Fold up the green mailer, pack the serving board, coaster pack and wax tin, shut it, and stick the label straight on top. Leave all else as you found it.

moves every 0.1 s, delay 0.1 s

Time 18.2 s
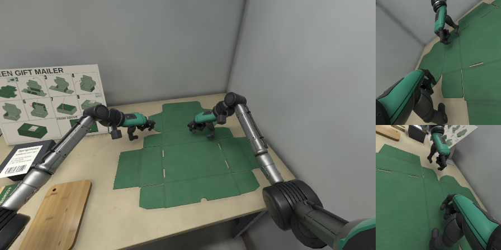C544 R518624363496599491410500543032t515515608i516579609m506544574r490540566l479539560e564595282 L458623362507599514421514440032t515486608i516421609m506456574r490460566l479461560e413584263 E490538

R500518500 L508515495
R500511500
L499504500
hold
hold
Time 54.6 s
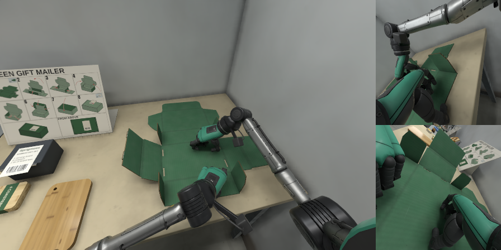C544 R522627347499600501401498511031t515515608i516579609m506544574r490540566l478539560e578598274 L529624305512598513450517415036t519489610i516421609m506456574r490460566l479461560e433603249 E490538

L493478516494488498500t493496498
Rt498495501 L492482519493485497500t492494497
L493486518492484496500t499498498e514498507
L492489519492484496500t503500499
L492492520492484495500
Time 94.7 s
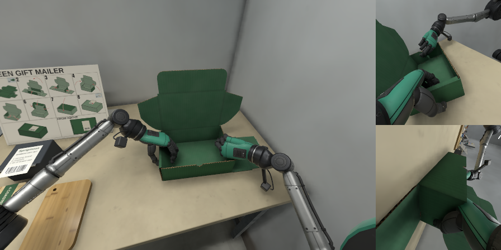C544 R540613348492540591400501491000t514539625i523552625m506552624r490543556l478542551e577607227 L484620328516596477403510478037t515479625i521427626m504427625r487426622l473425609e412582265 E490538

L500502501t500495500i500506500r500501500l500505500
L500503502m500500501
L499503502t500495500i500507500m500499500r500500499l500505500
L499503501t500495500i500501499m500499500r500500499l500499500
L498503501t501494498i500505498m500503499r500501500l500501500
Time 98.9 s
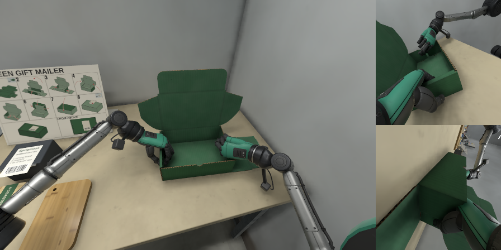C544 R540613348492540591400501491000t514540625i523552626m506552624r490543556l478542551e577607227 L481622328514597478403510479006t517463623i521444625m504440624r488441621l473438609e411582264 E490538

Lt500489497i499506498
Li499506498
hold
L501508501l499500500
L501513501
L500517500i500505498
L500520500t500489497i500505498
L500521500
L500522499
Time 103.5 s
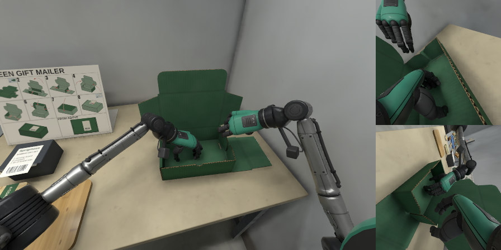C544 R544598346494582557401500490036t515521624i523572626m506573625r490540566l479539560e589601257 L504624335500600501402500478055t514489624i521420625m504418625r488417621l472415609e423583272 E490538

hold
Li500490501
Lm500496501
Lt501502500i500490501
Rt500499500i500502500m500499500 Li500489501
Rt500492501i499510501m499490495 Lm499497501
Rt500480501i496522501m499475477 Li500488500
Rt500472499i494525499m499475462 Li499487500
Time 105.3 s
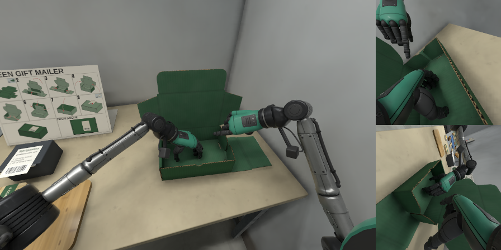C544 R543598346494582557401500490071t515488623i515605624m506543574r490540566l479539560e588601257 L504624335499600501402499478065t515491624i521404625m504418624r488417621l472415609e423582272 E490538

R496499501500500500500 Lt500486499i500513501m500502501 B497532489
R495499500 Lt501487499i500514501 B497541485
Li500513500m501510500 B497549482
Lt501502501m501509500 B496555480
Lt500509501i500511500m500508500 B496559478
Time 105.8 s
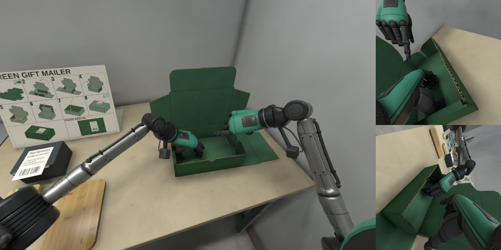C544 R543598346494582557401500490071t515488623i515605624m506543574r490540566l479539560e588601256 L505624335501600502403502478044t515471622i521409625m504415624r488417621l472415609e423583271 E490538

Lt500511502m500504501 B496560477
Lt500513502i501509501m500502501 B496560478
Lt500513502i501508501m500501501 B495558479
Lt500514502i501507501 B496553480
Lt500514502m500500501 B497547482
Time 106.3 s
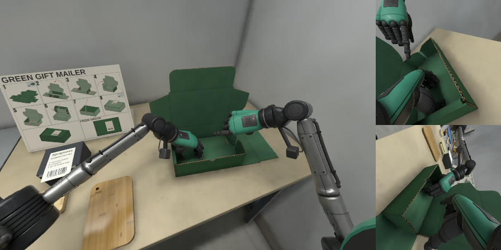C544 R544598346494582558401500490071t515488623i515605624m506543574r490540566l479539560e588601256 L505624335501600501403502477044t515474622i520410625m504418625r488417621l472415609e424583272 E490538

B497538486
Lt500513502 B498529490
B499517494
Lt500514502
Li501506500
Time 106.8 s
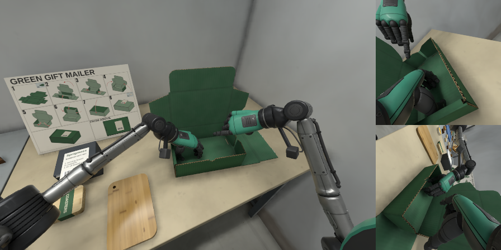C544 R544598346494582558401500490071t515488623i515605624m506543574r490540566l479539560e589601257 L505624335501600501403501477046t516475623i520410625m504418625r488417621l472415609e425583272 E490538

hold
Lt499511501
hold
hold
hold
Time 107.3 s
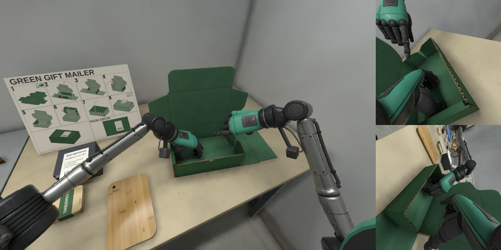C544 R544598346494582557401500490071t515488623i515605624m506543574r490540566l479539560e588601256 L505624335500600501403501478047t516478623i521411625m504419625r488417621l472415609e424583272 E490538

R514502507493503501500t500501500i500499500 L501496502500500500500
R527503513486506503500t500506502i500494502 L501490502
R536503516482507504500t500511501i500489501 L502486503
R536502515481507504500t500514500i500485498 L504488501t500503500i500502500m500499500
R536502513482507503500t500511498i500489496 L517492506499497502500
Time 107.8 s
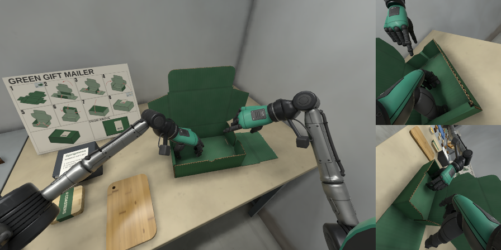C544 R554599349494591542400494497058t515497625i515595626m506543574r490540566l479539560e591598260 L505620335501600501403501477056t515488624i521416625m504418625r488417621l472415609e424582271 E490538

R536502514482508503500t500509493i500490489 L528499511498494503500
R537504514482508504500t500510486i500495492 L524511510498495503500
R537506515483508504500t500509486i500496492e514477519 L511519505
R536516512488508502500t500504491i500497493e515482510 L501516501
R536526509493509501500t500502500i500496498
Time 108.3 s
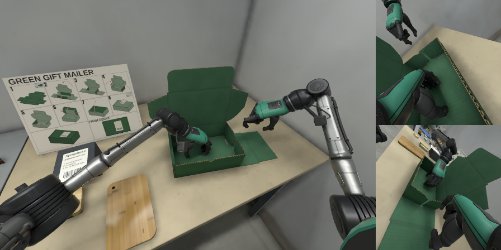C544 R572602355491599513401489513034t516514610i515582613m506543574r490540566l479539560e595589272 L514623338497600498404497472056t515489624i521418625m504418625r488417621l472415609e432581276 E490538

R535536507496510501500t500505500i501493498m500500497r500500498l500501498
R534539507498510500500t500500499i500500499m500501500r500500501l500501500
R524542505500507499500i500501498m500500501r500500501
R512542502i500503499l500500501
R502533500500501500500
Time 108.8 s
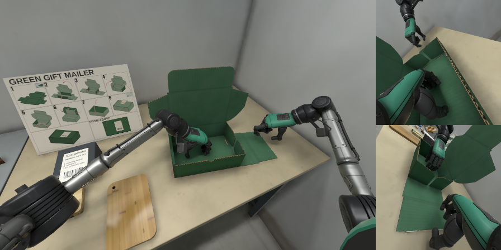C544 R587620358491599509404489527031t515515609i516579610m506544574r490540566l479540560e598587271 L514623339498600499404498472056t515489624i521418625m504418625r488417621l472415609e432581276 E490538

R499522500 Li500499501
R499511500
hold
hold
R500503500500500500500
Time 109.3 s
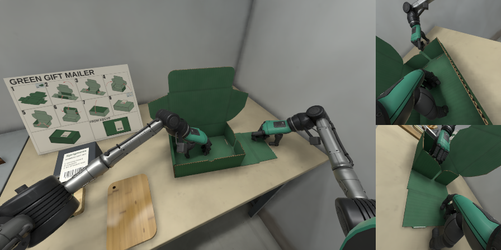C544 R588627358492599510405489528031t515515608i516579609m506543575r490540566l478539560e597588271 L514623339498600499404498472057t515489624i521417626m504417625r488417621l472415609e432581276 E490538

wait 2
Rt501499501 L499508500
L499512500
L499515499
L498518499499500503500i500499500
Rt502499502 Li500498500
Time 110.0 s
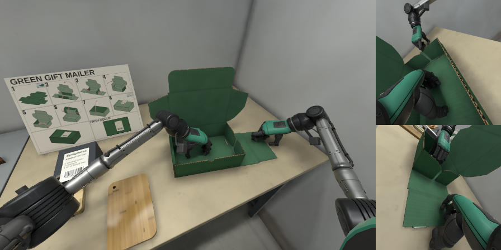C544 R588628359492599510405489528031t515515608i516579609m506543575r490540566l478539560e598589271 L514624339500600500404500472055t515489624i521419625m504418625r488417621l472415609e433582276 E490538

L497518499i500497500
hold
Rt503498501 Lm501498501
Li500496501
hold
Lt500500501
R499504501 Li500495502m500497502
R498505501t503498501
R494506500
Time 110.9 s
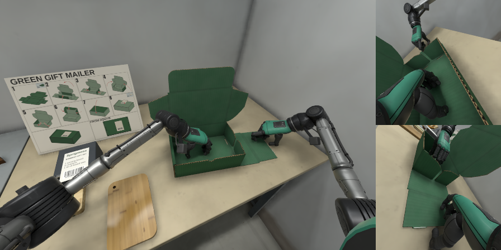C544 R588627359492599510405489528032t515514608i516579609m506543575r490540566l478539560e598589271 L514624340500600500404500472055t515489625i521419626m504418625r488417621l472415609e433582276 E490538

R490506499 Li500494501
R489506499 Li500494500
Lt501502500i500493500m501496501
R495502501t505501501 Lm501496500
R496496501 Lt501501499i500492500
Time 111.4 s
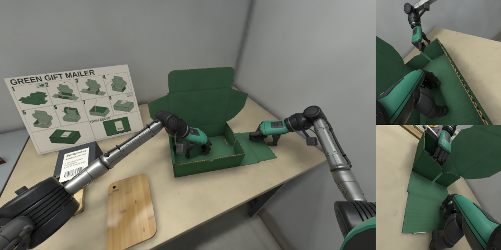C544 R585627358493599510404490528034t514512609i516579609m506543575r490540566l478539560e597590270 L514624340500600501404500472055t515489625i521419626m504418625r488417621l472415609e432582276 E490538

R495489501t506503500
R494484501 Li500491500
R494486500t506505498 Lt500501500m500496501
R494493500t506506497
Li500490500m499496501
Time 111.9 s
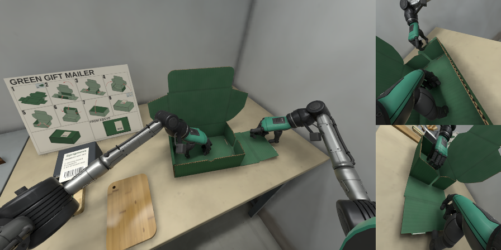C544 R584621358492599510404489528035t514511610i516579609m506543575r490540566l478539560e598589270 L514624339501600500404501472056t515489624i521419625m505417625r488417621l472415609e432582276 E490538

Rt506506497
Rt506506497 Li500489501
R494500501t506507497
R489493500t506507497 Lm499496502
R484485498t506507497 Lt500500501i500488501
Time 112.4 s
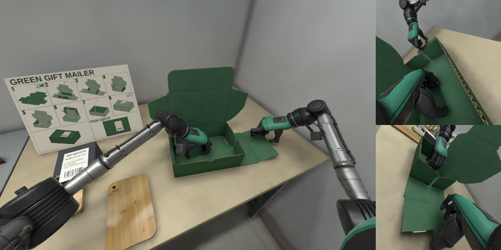C544 R584621358492599510404490528034t515513609i516579609m506543575r490540566l478539560e598589271 L514624339501600500404501472057t515490624i521419625m504417625r488417621l472415609e432582276 E490538

R478483497t506507496 Lt500499500
R474485496 Li500487500
R474489497499497503500 Li501487500
R476493496498493505500t505503499 Li501487499m500497501
R481495496496488508500t504500500 Li501487499
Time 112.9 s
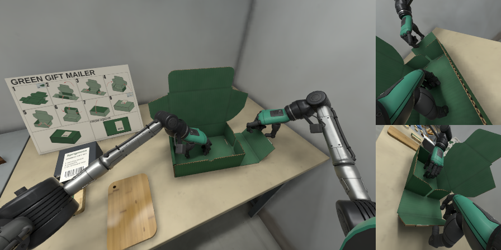C544 R575611355489599509403488523027t520519606i516579609m506543575r490540566l478539560e597589271 L514624339501600501404501472058t515489624i521417626m504415625r488417621l472415609e432582276 E490538

R488489497496485509500t501499501 Lm500499501
R489487496495485510500t500498501e499489517
R488484496494487510500t499498501e503487515 Li501494500m500499502
R484480496496492509500t498498501e508488508 Li501494500
R479477497498497508500t498498501e510491501 Li501495500m500499501
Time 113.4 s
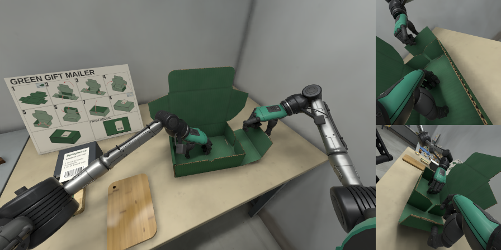C544 R568605352474597498403475504030t519516607i516579609m506543575r490540566l478539560e596585277 L514624339500600501404501472061t515490624i521413625m504416625r488417621l472415609e432582276 E490538

R474477497499500508500t498499501e509495496 Lt499499501i501496501m499500502
R471480496499500509500t498499501e502501496
R469484496500500510500t498500500 Li500497501
R467487496500500509500t498500500 Li501498500
R465491496500501508500
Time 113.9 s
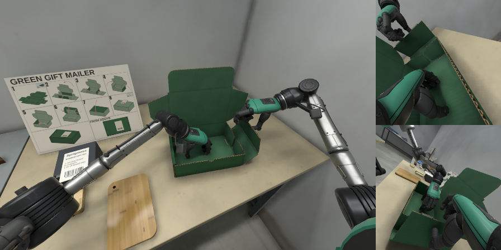C544 R554594349461592497408461502032t516514608i516579609m506543575r490540566l478539560e599584276 L514623339501600501404501472060t515490625i521414626m504417626r488417621l472415609e432582276 E490538

R464495495500501506500 Lt499498500i501499499
R464500495
R466504495t499501500 Li501500500m499499501
R477504498499500501500 Lt499497499
R493502501 Lt499496499i501501500
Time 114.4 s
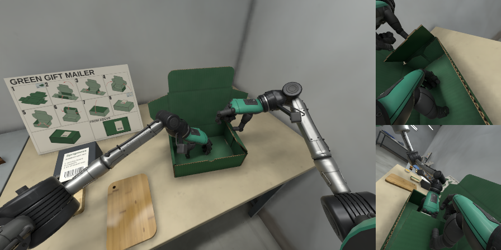C544 R536592346455589498411455503032t515514608i516579609m506543575r490540566l478539560e593590274 L514624339500600501404500472060t515491625i521414625m504417625r488417621l472415609e432582276 E490538

R517499506500500498500
R536496510500500495500 Li501502501
R547494512500500493500t501500500 Lt499496500i501503501
R547495512500499493500
R547497511501498492500 Li501503501
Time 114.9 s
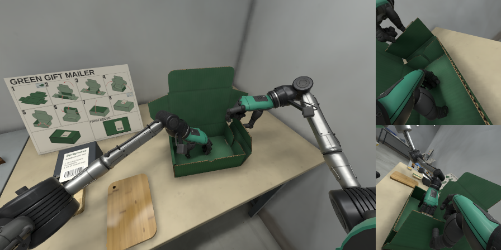C544 R549590348461592498408461503031t515515608i516579609m506543575r490540566l478539560e596586276 L514624339501600501404501472058t514490624i521415625m504418625r488417621l472415609e432582276 E490538

R546499511502497491500e519476507 Li501504501m499498502
R547500511502497491500e521473505
R548499511501498493500e521471504 Lt500497500i501505500
R548496510501499496500e517473504 Li501505500m500497502
R545495509e511477505 Lt500497501i501506500
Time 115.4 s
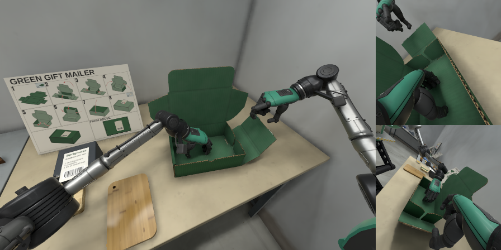C544 R573589353473596499404473498031t515515608i516579609m506543575r490540566l478539560e605574279 L515623339501600501404501472058t514489624i521415625m504418625r488417621l472415609e432582276 E490538

R529497507
R512500504 Lt500497501
Li500506500m499496501
Lt501497500i500507500
hold
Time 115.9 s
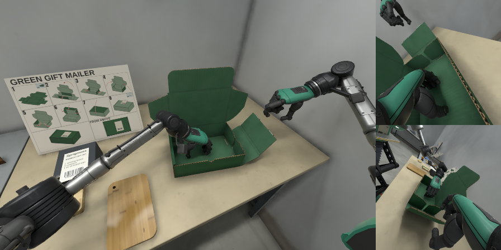C544 R583588354474596500404474498031t515515608i516579609m506543575r490540566l478539560e608568280 L515624339500600501404500472057t514489625i521415625m504418625r488417621l472415609e433582276 E490538

Lm499495501
Li501508500
Rt501498504i500503505m500500504r500500501
Rt503491511i501511513m499503520r500498512l501498505 Lt501498499i501509500m499495502
Rt499482514i502523513m498523541r498512541l501500525 Lm499495502
Rt499478510i504521508m498555544r497541553l497524545 Li500510500m499494502
Rt498483504i505512502m499552528r497567538l492559538 Lt501498500
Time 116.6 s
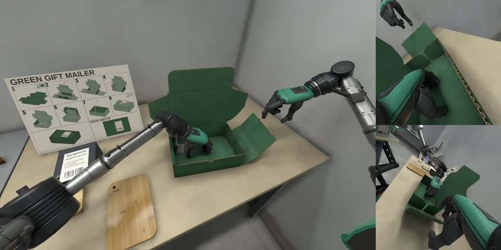C544 R583588354474597500403474498050t517505620i516593622m505547598r490538584l480536569e608568280 L515624339500600501404500472057t515489624i521415625m504418625r488417621l472415609e433582276 E490538

Rt501492500m500534507r499554513l493562515 Li500510500
Rt500497499m500517499r501523501l496536497 Li500511500
Rr501508498l500512495 Lm499493502
Rm500505500l500505497 Lt502499501
Rl501503499 Li501512500
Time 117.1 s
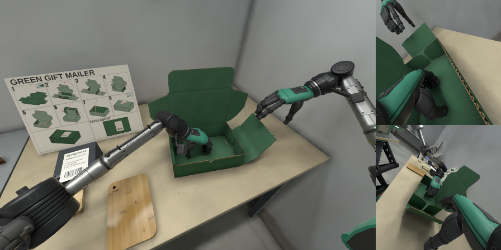C544 R583588354474597500403474498096t516489623i521605624m504605625r488603623l472600604e608568280 L515624339501600501404501472057t515489624i521415625m504418625r488417621l472415609e432582276 E490538

Rt500509501i500493501m500495500r500498500l500501500 Lm500492502
Rt500515502i500487501m500490500r500491500l500495503
Rt499517501i500486501m500488500r500488500l500493504 Li500512500
Rt499514500i500488500m500487500r500488500l500491504 Li500513500m499491502
Rt500512500i500488500m500488500r500488500l501490504
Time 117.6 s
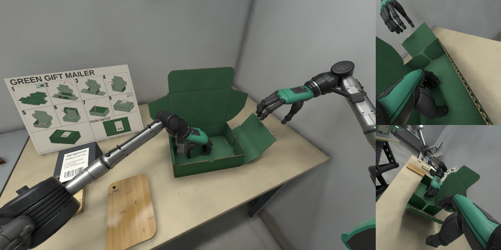C544 R583588354474597500403474498078t515502624i521593625m504597625r488598622l472599605e608568280 L515624340500600501404500472057t515489625i522416626m504418625r488417621l472415609e433582276 E490538

Rt500513500i500489500m500488500r500488500l500492503 Li500513499
Rt500507500i500488500m500488500r500488500l500490501 Lt501500500m499491501
Rt500504500i500495500m500488500r500488500l500488500 Li500513499
Rt500502500i500495500m500495500r500495500l500490499
Rt500502500m500496500r500495500l500496500
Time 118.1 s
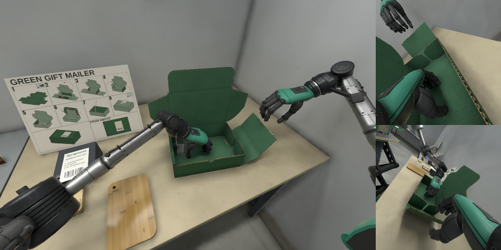C544 R583588354474597500403474498045t515517624i521576626m504577625r488579622l472582609e608568280 L515624340500600501404500472055t515489625i522419625m504417625r488417621l472415609e433582276 E490538

Rt500503500l500497500 Li499510499
Rt500502500i500498500m500499500
Rt501509499i500495499m500497500 Lt502501500i499509500
Rt500502500i500499500m500499500
Rt500499500i500502500 Lm500492502
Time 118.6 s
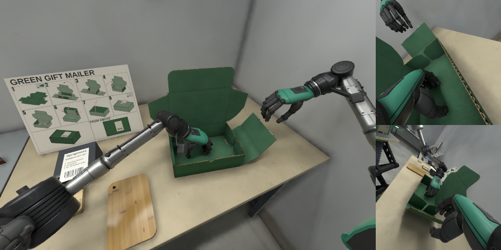C544 R583588354474597500403474498033t515523624i521570625m504572625r488574622l472575609e608568280 L515624339500600501404500472056t515489624i521419625m503416625r488417621l472415609e433582276 E490538

Rm500501500 Li500507500
Lm501493502
Lt502501500
R501502502499501501500 Li500506500m501494502
R506506500500504503500 Li499506500
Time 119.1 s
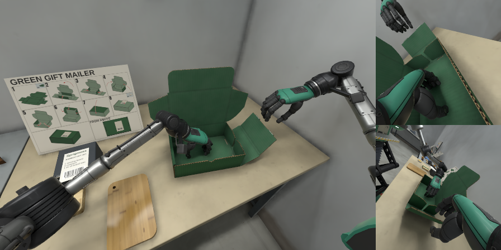C544 R583588354474597500403474498038t515520624i521573625m504573625r488574622l472575609e608568280 L515624340501600501404501472056t515489624i521419625m504416625r488417621l472415609e433582276 E490538

R512511499500508506500 Li499505500
R517516497501511509500 Lt501502500
R520518496501512511500 Lm500495502
R519517496501512510500 Li499504500m500495501
R515513497500510508500
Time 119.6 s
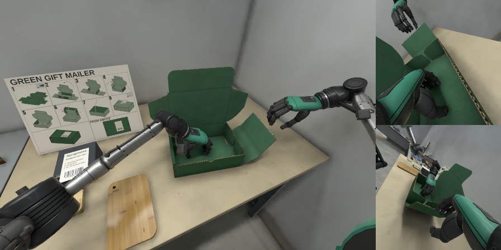C544 R589594352462592506409461512038t515520624i521573625m504573625r488574622l472575609e611572273 L515624340501600501404501472056t515489624i521419625m504416625r488417621l472415609e432582276 E490538

R508508499 Li499503500m501495501
hold
R500501502500500500500 Li499502501m501496502
hold
hold
Li499501500m501497501
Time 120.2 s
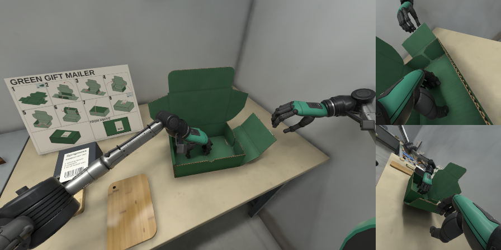C544 R592596351457590509412456518038t515520624i521573625m504573625r488574622l472575609e612574269 L515624340501600501404501472058t516490624i521419626m504415626r488417621l472415609e432582276 E490538

Lm501498501
hold
Lt500501500i499501500
Li499500500m501499501
hold
R495509503500495502500 Lm501499502
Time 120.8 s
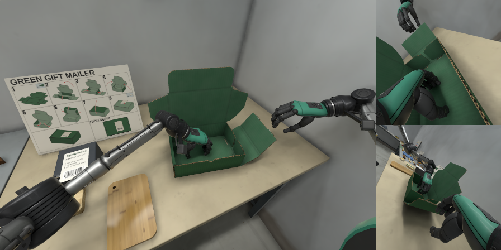C544 R592596351457590509412456518038t515520624i521573625m504573625r488574622l472575609e612574269 L515624339500600501404501472058t516490624i521419625m504415625r488417621l472415609e432582276 E490538

R489520503500488504500 Lt499500501i499499501m501500502
R483527503500483506500
R480525503500483507500
R476515501500486510500 Lt499500500
R472502499499490515500 Li499498500m502501501
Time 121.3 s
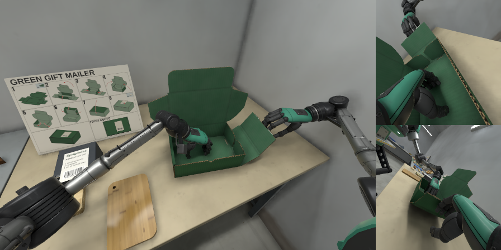C544 R583605351446584498416446497038t515520624i521573625m504573625r488574622l472575609e604576280 L515624339500600501404500472057t516490625i521419626m504416625r488417621l472415609e432582276 E490538

R469494497498494518500e489510504 Li499497500
R467492496498496518500e493511498 Lt498500499
R465493496498497515500e494514492
R463494495499499512500 Li498496501m502502502
R460499494499500507500
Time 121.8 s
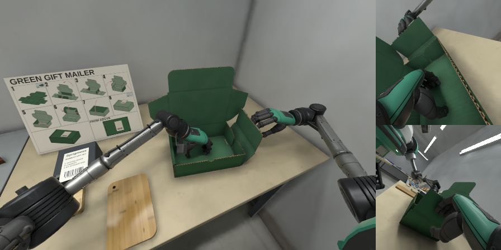C544 R566600348426567492433426493037t515520624i521573625m504573625r488574622l472575609e599582278 L515623339501600501404501472058t515490624i521419625m504415625r488417621l472415609e432582276 E490538

R460502494500500501500
R465505495500500494500 Lt500499500m502503501
R475507497501500486500 Lt501500501i498495500
R484508499502500482500
R488508500502500480500 Lm501503501
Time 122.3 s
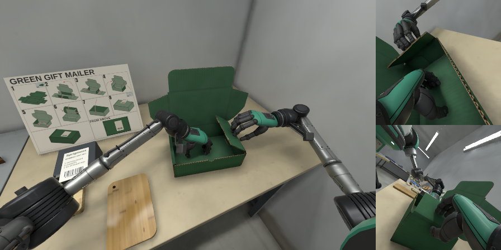C544 R551602345436577493424436491037t515520624i521572625m504573625r488574622l472575609e599586273 L514623339501600501404501472057t514490624i521419626m505416626r488417621l472415609e432582276 E490538

R491510500502500480500 Lt501500500i498494500m501503501
R492513501502499480500 Lt502500500m501503501
R493517502500498481500
R495522502496497482500m500501501 Li499493500m500504501
R497524502493497483500 Lt502500500
